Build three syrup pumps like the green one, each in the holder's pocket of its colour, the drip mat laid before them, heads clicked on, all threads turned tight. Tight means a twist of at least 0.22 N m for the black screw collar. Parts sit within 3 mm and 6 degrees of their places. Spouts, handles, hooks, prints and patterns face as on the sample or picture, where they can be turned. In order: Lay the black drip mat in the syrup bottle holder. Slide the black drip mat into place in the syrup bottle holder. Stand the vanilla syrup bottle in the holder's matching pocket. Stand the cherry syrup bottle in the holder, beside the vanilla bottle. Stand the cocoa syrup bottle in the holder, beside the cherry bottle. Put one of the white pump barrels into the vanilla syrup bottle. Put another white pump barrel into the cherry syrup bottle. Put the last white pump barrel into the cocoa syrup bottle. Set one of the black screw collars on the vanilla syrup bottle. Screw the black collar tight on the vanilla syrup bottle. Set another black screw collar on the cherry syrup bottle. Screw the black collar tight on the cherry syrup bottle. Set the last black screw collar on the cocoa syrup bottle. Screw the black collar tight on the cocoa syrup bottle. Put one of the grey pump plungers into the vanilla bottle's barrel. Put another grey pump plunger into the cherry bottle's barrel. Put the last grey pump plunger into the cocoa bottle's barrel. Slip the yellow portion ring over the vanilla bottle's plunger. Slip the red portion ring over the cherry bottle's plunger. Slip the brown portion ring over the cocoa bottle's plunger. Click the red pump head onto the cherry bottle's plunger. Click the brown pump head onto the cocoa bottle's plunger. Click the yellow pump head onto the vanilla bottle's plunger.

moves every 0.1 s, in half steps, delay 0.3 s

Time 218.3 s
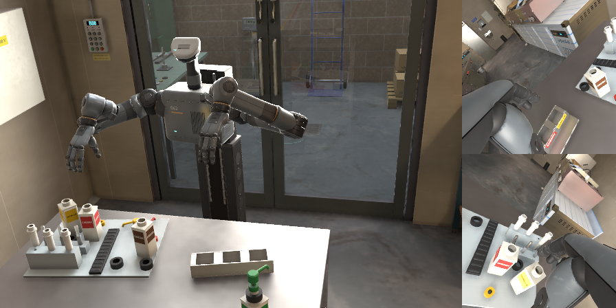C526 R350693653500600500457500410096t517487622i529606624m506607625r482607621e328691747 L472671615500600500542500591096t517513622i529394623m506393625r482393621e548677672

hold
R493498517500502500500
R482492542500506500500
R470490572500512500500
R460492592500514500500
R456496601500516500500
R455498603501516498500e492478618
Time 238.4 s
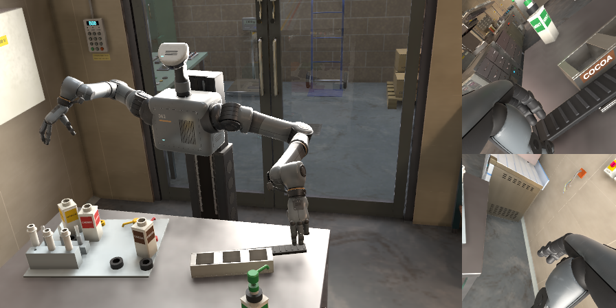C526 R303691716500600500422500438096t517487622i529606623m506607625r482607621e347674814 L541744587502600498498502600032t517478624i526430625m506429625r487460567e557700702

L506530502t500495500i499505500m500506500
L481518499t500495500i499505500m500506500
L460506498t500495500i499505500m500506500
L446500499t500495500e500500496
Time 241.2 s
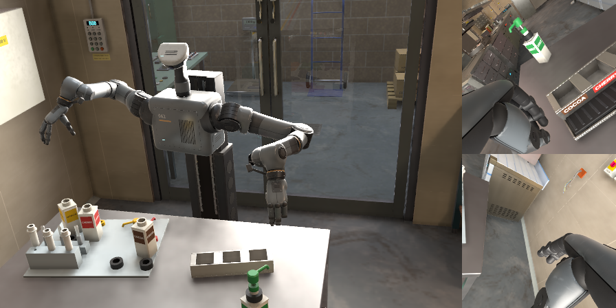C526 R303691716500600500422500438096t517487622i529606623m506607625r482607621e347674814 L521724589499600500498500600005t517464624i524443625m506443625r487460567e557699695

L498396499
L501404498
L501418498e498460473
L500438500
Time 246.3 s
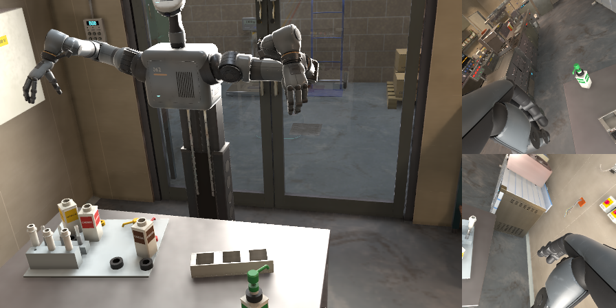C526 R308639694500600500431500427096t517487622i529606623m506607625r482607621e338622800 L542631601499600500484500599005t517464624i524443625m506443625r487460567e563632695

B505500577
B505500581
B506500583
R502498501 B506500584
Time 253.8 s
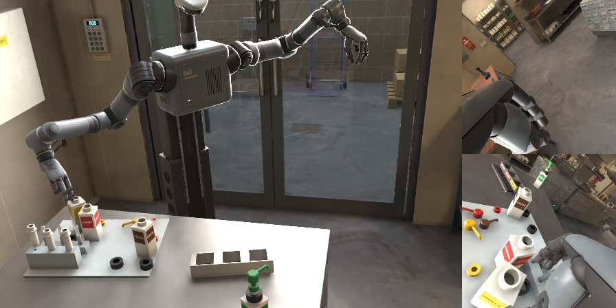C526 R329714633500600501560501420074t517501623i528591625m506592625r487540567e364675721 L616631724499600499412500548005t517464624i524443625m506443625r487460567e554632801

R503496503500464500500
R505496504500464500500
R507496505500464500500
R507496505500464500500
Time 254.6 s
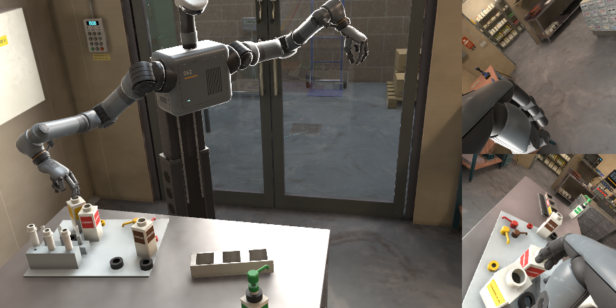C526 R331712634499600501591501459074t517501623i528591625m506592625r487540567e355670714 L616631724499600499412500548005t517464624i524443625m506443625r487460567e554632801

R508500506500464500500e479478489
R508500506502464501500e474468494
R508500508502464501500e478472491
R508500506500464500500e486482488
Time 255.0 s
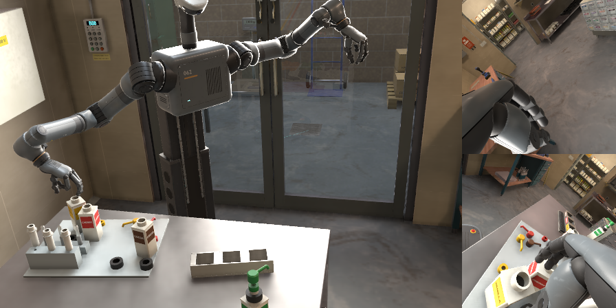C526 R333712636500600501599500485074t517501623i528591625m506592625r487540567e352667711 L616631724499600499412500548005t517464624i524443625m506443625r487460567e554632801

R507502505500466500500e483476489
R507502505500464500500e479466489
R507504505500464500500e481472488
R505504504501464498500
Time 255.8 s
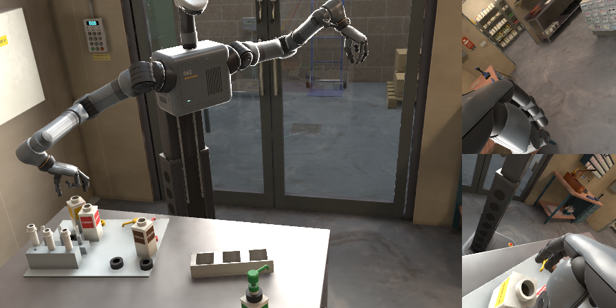C526 R336713638499600502593500538074t517501623i528592625m506592625r487540567e344657706 L616631724499600499412500548005t517464624i524443625m506443625r487460567e554632801

R499502502500480500500
R500500500500486500500
hold
hold
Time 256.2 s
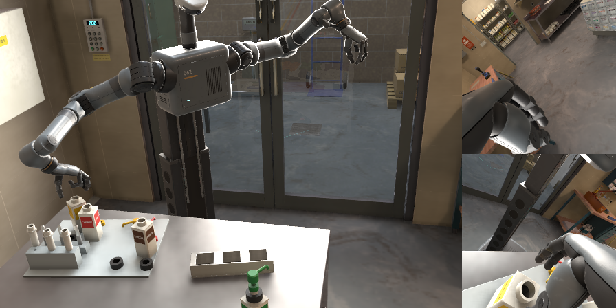C526 R336714638499600502582500558074t517501623i528592625m506592625r487540567e341651703 L616631724499600499412500548005t517464624i524443625m506443625r487460567e554632801

hold
R504524502
R506546502
R504556502
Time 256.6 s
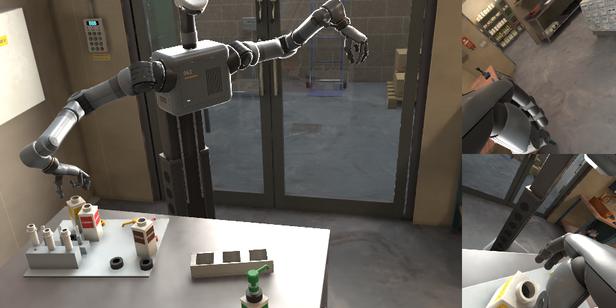C526 R336714638499600502579500561074t517501623i528592625m506592625r487540567e341651702 L616631724499600499412500548005t517464624i524443625m506443625r487460567e554632801

R500556500499500502500
R500548500
R500534500
R500516500
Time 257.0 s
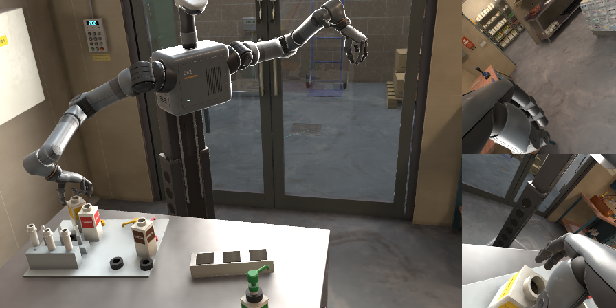C526 R337723639499600502579500561074t517501623i528592625m506592625r487540567e342654701 L616631724499600499412500548005t517464624i524443625m506443625r487460567e554632801

hold
R500500500
hold
Rt500505500i500498500m500497500
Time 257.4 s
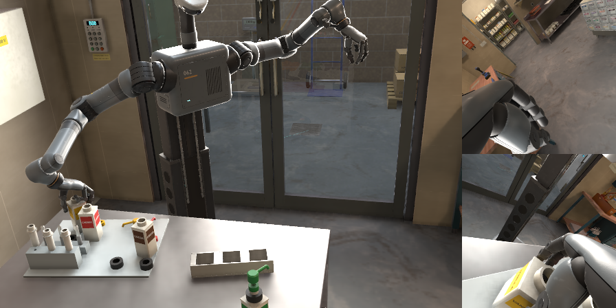C526 R337729639498600502579500561074t517501623i528592625m506592625r487540567e343657700 L616631724499600499412500548005t517464624i524443625m506443625r487460567e554632801

Rt500507500i500496500m500495500
Rt500507500m500495500
Rt500506500i500496500m500495500
Rt500506500i500496500m500495500
Rt500505500i500496500m500495500
Rt500505500i500496500m500495500
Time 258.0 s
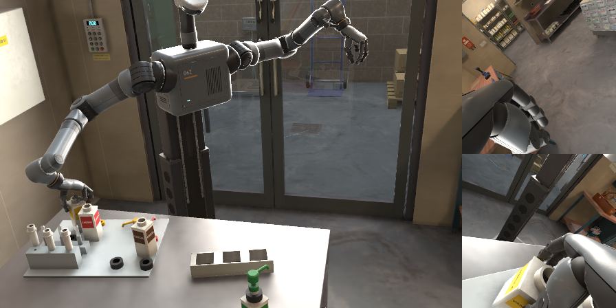C526 R337729639498600502579500561065t517507623i527588625m506588625r487540567e343657700 L616631724499600499412500548005t517464624i524443625m506443625r487460567e554632801

Rt500504500i500496500m500495500
Rt500499500i500496500m500499500
Ri500496500m500501500
Rt500506500i500499500m500497500
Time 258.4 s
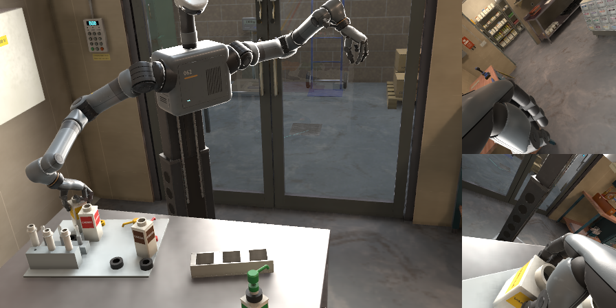C526 R337729639498600501579500561055t517512623i527584625m506583625r487540567e343657700 L616631724499600499412500548005t517464624i524443625m506443625r487460567e554632801

Rt501518498i500495499m500492498r500500497
Rt502527496i499490499m500487497
Rt502527495i499488499m500487497r500500497
R500496500t502527495i499486499m500485497r500500497
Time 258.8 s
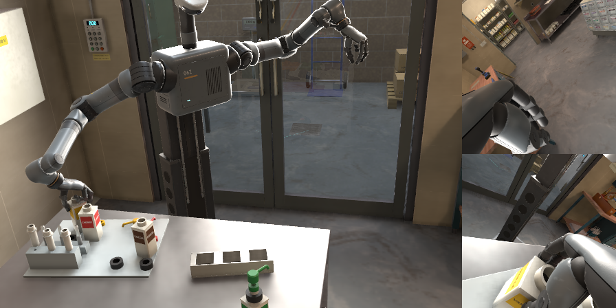C526 R337729639498600502579500561054t517511623i527581625m506582625r487540567e343657700 L616631724499600499412500548005t517464624i524443625m506443625r487460567e554632801

R502476501r500500497
R502452501500502500500r500500497
R505428498500504500500i499487498r500500497
R509410495500506500500e488468512
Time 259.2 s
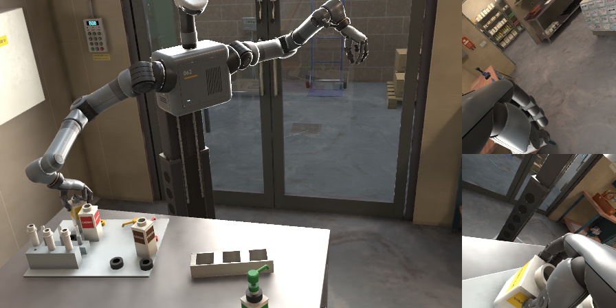C526 R337729639498600502579500561050t517514623i527581625m506581625r487540563e343657700 L616631724499600499412500548005t517464624i524443625m506443625r487460567e554632801

R517402490500508500500t502528494r500501497e488468508
R528398484501510498500e490474502
R542404476501512498500e492482492
R554414468500512500500r500501499e493484486
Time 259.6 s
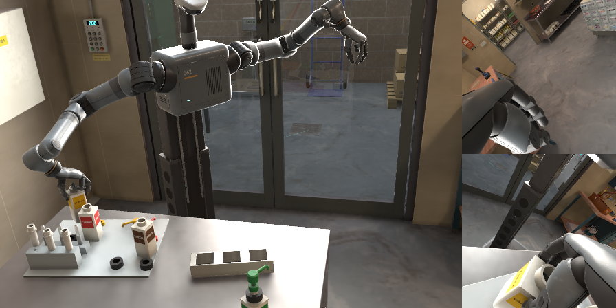C526 R338715638498600501581501559050t517514624i527580625m506580625r487540559e341652703 L616631724499600499412500548005t517464624i524443625m506443625r487460567e554632801

R566426460500512500500
R575438455501512498500
R584452450501512498500
R589466448501510498500
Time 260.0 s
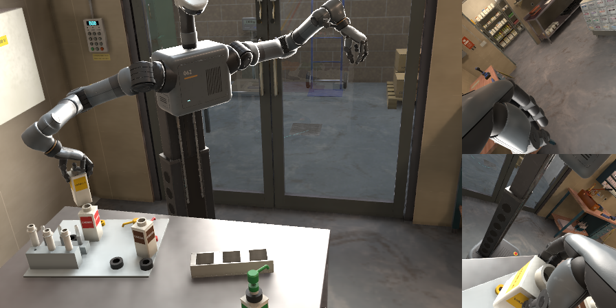C526 R347694633498600501585501552050t517514624i527581625m506580625r487541557e339647702 L616631724499600499412500548005t517464624i524443625m506443625r487460567e554632801

R591480447500510500500e496496446
R593490448500510500500e498494443
R594496446498510499500e501496440
R595502444499510497500e505496435
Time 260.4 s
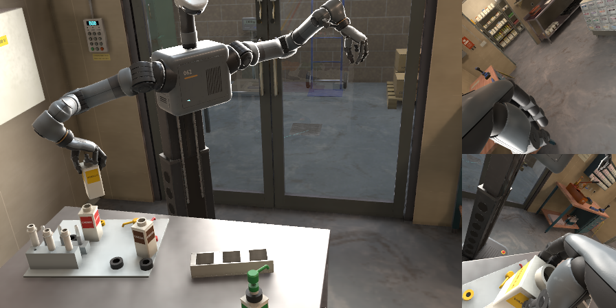C526 R364684623499600502589501545050t516514624i527581625m506581625r487542557e338647693 L616631724499600499412500548005t517464624i524443625m506443625r487460567e554632801

R594510446499510497500e509494432
R592518445498510499500
R592522445498510499500
R592524445498510499500
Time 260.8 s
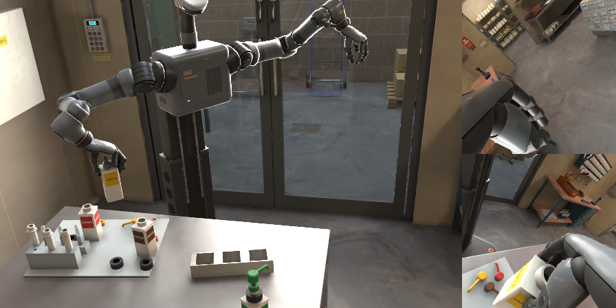C526 R384683611498600502592501538050t516514624i527581625m506581625r487542557e338645680 L616631724499600499412500548005t517464624i524443625m506443625r487460567e554632801

R592526445498510499500e525484424
R591530447498510499500e529482425
R589534448498510499500e534488428
R590536446496510498500e541496428
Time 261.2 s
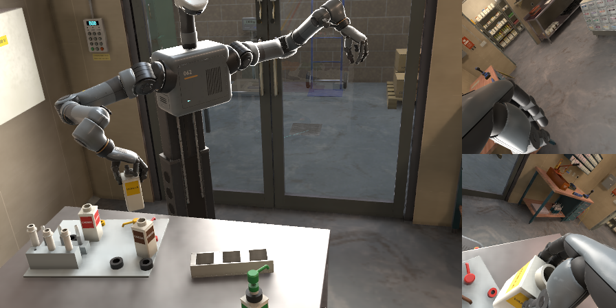C526 R404687600498600502595501531050t516514624i527581625m506581625r487542557e342643664 L616631724499600499412500548005t517464624i524443625m506443625r487460567e554632801

R588538445496510498500e548512431
R587540447498510499500t504527494r500501500
R588544450498510499500
R588546450496510498500
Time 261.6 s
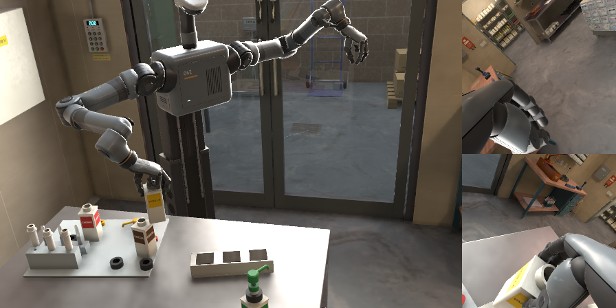C526 R424694588498600502597501524050t516514624i527581625m506581625r487542557e349640648 L616631724499600499412500548005t517464624i524443625m506443625r487460567e554632801

R588550450496512498500
R583550452498514499500
R574550457498514499500
R565548464498514499500
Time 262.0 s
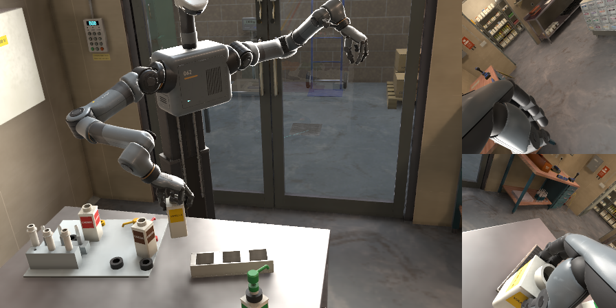C526 R443703577498600502599501517050t518514623i527581625m506580625r486543557e362648635 L616631724499600499412500548005t517464624i524443625m506443625r487460567e554632801

R542536476496512500500
R522526488497510501500
R509514495498506499500
Rt501527494
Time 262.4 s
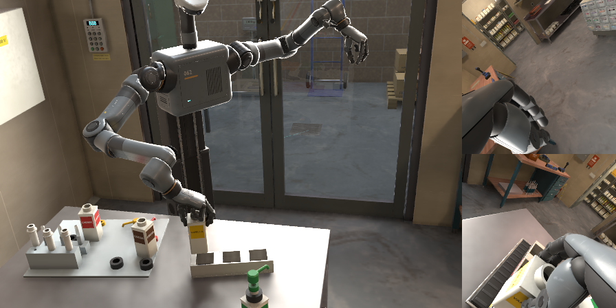C526 R459713568499600503600501506050t518514623i527581625m506580625r486543557e377657628 L616631724499600499412500548005t517464624i524443625m506443625r487460567e554632801

hold
hold
R496506500498498499500
R491512501498496499500
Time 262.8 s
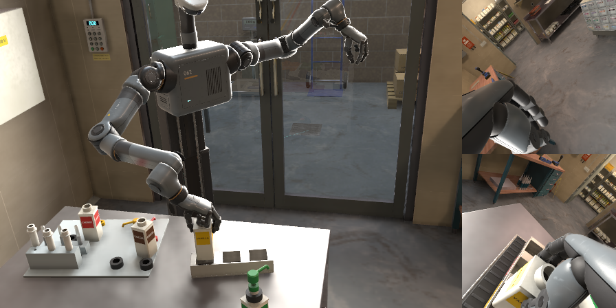C526 R462716567499600502600501502050t518514623i527581625m506580625r486543557e380659628 L616631724499600499412500548005t517464624i524443625m506443625r487460567e554632801

hold
hold
hold
R500500500
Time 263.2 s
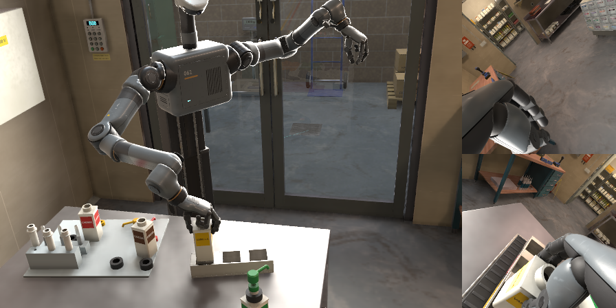C526 R461717566499600501600501503050t517514623i527581625m506581625r486543557e379660628 L616631724499600499412500548005t517464624i524443625m506443625r487460567e554632801

hold
R500502500
R500506500499502502500
R500510500
R500512500
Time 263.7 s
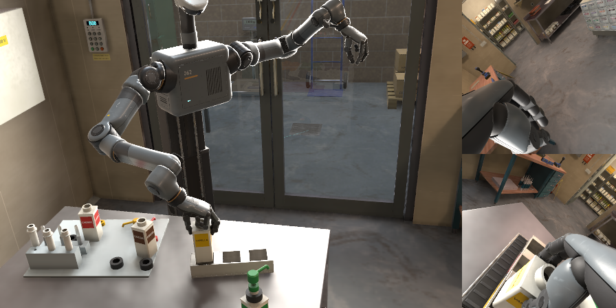C526 R460718566499600501600501503050t517514623i527581625m506581625r486543557e379660629 L616631724499600499412500548005t517464624i524443625m506443625r487460567e554632801

R500520500
R500528500
R499536502
R499538502
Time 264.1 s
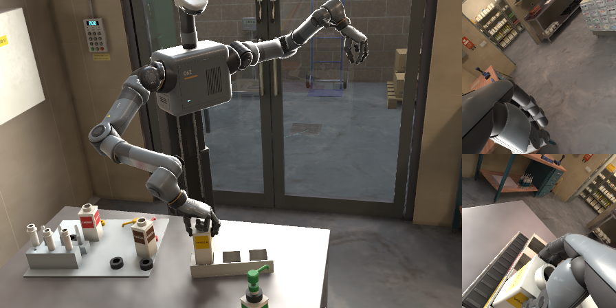C526 R460720566499600501600501502050t517514623i527581625m506581625r486543557e380660629 L616631724499600499412500548005t517464624i524443625m506443625r487460567e554632801

R499532502
R500522500
R500510500
hold
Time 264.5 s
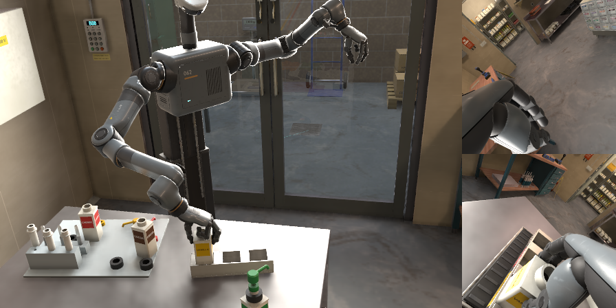C526 R460728567499600501600501503050t517514623i527581625m506581625r486543557e381663629 L616631724499600499412500548005t517464624i524443625m506443625r487460567e554632801

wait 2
R500500500t502521497i499490499m500489498
Rt501507500i500497500m500496500
Rt500499500i500501500m500501500
Rt500499500i500502500
Rt500499500i500502500m500502500
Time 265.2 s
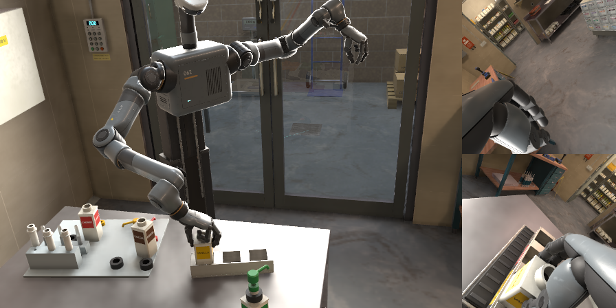C526 R460730567499600500600501502050t517514623i527581625m506581625r486543557e382664630 L616631724499600499412500548005t517464624i524443625m506443625r487460567e554632801

Rt500499500i500502500m500502500
Rt500494500i500505500m500506500r500499501
Rt500489500i501510500m500510500r500499505
Rt500491500i501508500m500508500r500497507
Ri500504500r500498507
Rr500499505
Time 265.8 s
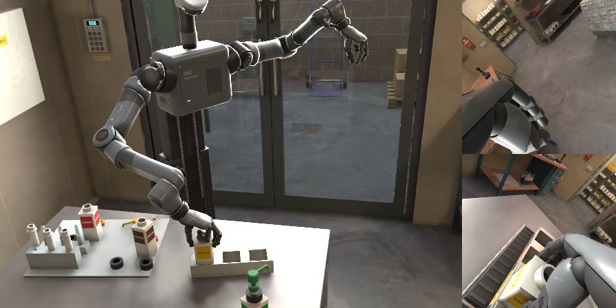C526 R460730567499600500600501502058t517510624i527584625m506584625r486543557e382664630 L616631724499600499412500548005t517464624i524443625m506443625r487460567e554632801

R498498499r500500503
R498494499
R500472500r500500501
R497450501
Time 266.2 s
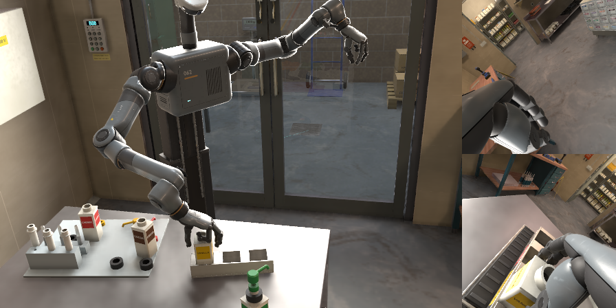C526 R460730567499600500600501502074t517501624i528592625m506592625r487540565e382664630 L616631724499600499412500548005t517464624i524443625m506443625r487460567e554632801

R480438511
R456440523500502500500
R432456534501504498500e423458529
R412470544503504499500e416454541
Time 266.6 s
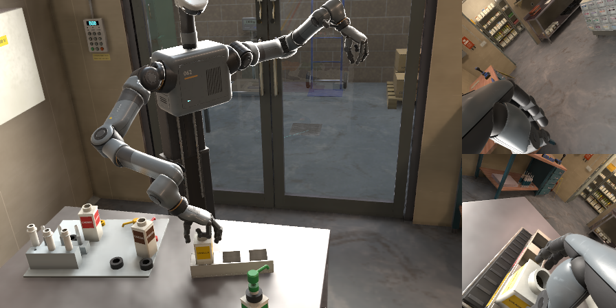C526 R460725566499600500600501502075t517501624i528592625m506592625r487540566e381662629 L616631724499600499412500548005t517464624i524443625m506443625r487460567e554632801

R404482549502502501500
R404488549502502501500
R406492548
R406494548500502500500
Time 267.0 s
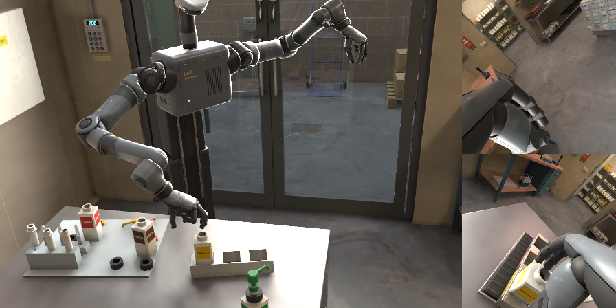C526 R447715573499600500600501500075t517501624i528592625m506592625r487540566e365654635 L616631724499600499412500548005t517464624i524443625m506443625r487460567e554632800

R404496549
R404496549502502501500
R402498548
R402500548
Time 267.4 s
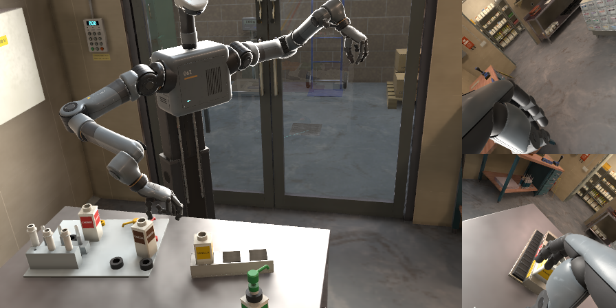C526 R427712584499600500600501499075t517501624i528592625m506592625r487540566e350643648 L616631724499600499412500548005t517464624i524443625m506443625r487460567e554632800

R403500546502502501500
R405500547e477498581
R405502547502502501500e484504580
R403504546e494532586
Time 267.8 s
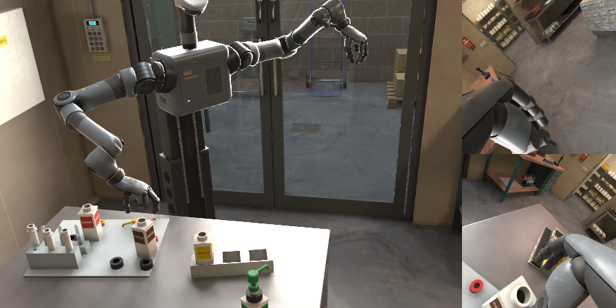C526 R406711594499600500600501498075t517501624i528592625m506592625r487540566e341640665 L616631724499600499412500548005t517464624i524443625m506443625r487460567e554632800

R402504548500502500500e507556587
R402506548e517564583
R402508548502504501500e527566572
R406508548e527554559
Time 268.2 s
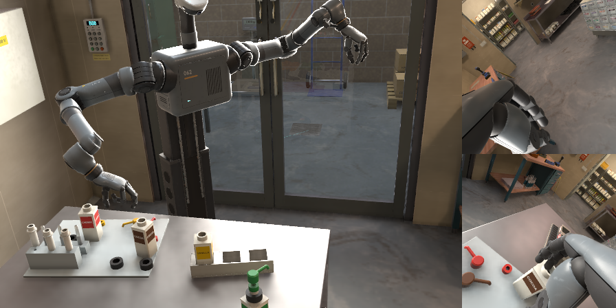C526 R386711604499600500600501497075t517501624i528592625m506592625r487540566e337642683 L616631724499600499412500548005t517464624i524443625m506443625r487460567e554632801

R417510543e524540542
R428510537502502501500
R445510527502504501500
R464510518
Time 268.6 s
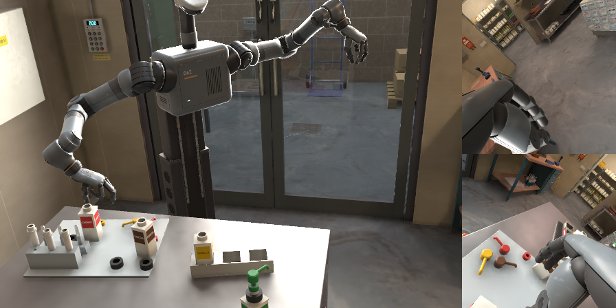C526 R365712615499600500600501495075t517501624i528592625m506592625r487540566e342655699 L616631724499600499412500548005t517464624i524443625m506443625r487460567e554632801

R484508508
R495504502
R500500500
hold
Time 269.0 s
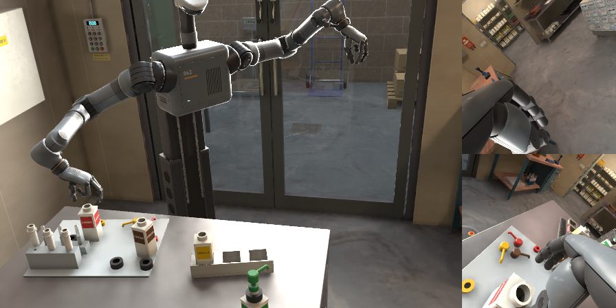C526 R353713621499600501600501493075t517501624i528592625m506592625r487540566e344657704 L616631724499600499412500548005t517464624i524443625m506443625r487460567e554632801

R500504500
R502524501
R502544501
R500556500
